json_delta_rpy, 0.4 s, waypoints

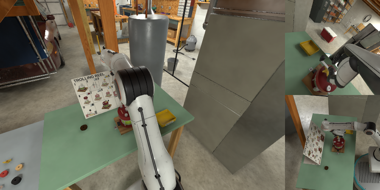R 532 -155 194, -5 0 -100, -97 -22 5, 7, tips 24 46 155, 25 88 157, 9 61 102, -14 57 88, -30 55 80. Base. Camera 13 108 722, 64 -43 -63, -56 -83 0

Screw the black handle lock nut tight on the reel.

{"arm": {"position": {"x": -0.8, "y": -2.2, "z": 1.6}, "rotation": {"roll": -0.7, "pitch": 1.3, "yaw": 48.7}, "thumb": {"thumb_x": 0.1, "thumb_y": -0.1, "thumb_z": 0.0}, "index": {"index_x": -0.9, "index_y": -1.2, "index_z": 0.1}, "middle": {"middle_x": -1.0, "middle_y": 1.1, "middle_z": 3.0}, "ring": {"ring_x": 0.1, "ring_y": -0.3, "ring_z": 5.0}, "little": {"little_x": 0.1, "little_y": -0.3, "little_z": 5.0}}, "base": {"forward": 0.0, "left": 0.1, "turn_left": 0.0}}
